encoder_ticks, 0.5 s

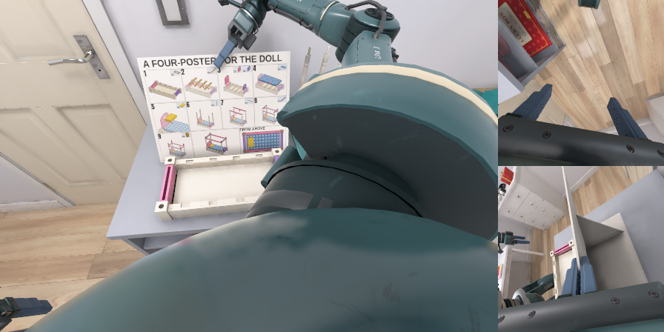R joints 95 82 -89 64 -42 90 -42, 451 -496 247, 29 71 -64, 54 -67 -50, 3. L joints 97 47 -105 130 -104 77 82, 366 151 103, 17 -1 -98, 6 100 0, 91. Torso joints 391. Base. Head -57 51. Camera 71 -64 493, 34 -53 -78, -84 -54 0
3132,2981,1033,2782,1567,3076,1570,3,3146,2587,848,3532,869,2925,2978,91,391,0,0,2048,1398,2630

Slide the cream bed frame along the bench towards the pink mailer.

3124,2981,1031,2780,1571,3072,1563,35,3146,2587,848,3532,869,2926,2978,91,391,0,0,2048,1400,2629
